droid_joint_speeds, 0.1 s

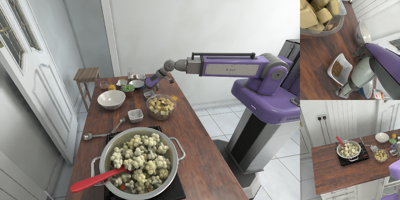R joints 21 87 54 10 -47 -47, 672 -210 968, 9 -33 -94, 96 27 0, 65, tips 15 -10 122, 16 103 119, 6 37 87, -9 32 79, -19 32 71. Torso joints 689. Camera 800 614 1522, -12 -79 -60, -99 16 -1

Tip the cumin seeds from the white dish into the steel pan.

[0.00, -0.12, 0.006, 0.02, 0.12, -0.03, 0.33, 0.001, 0.027, 0.004, -0.002, -0.021, 0.001, 0.000, 0.000, 0.000, 0.000, 0.000, 0.000, 0.000, 0.000, 0.000, 0.000]
